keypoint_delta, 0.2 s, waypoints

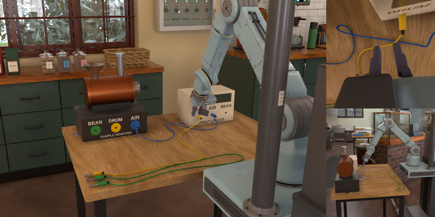R 136 457 1401, -18 90 39, 91 0 42, 23. Camera 1344, 0 30 95, 100 0 0

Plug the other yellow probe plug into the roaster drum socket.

R467488457498504481491503493
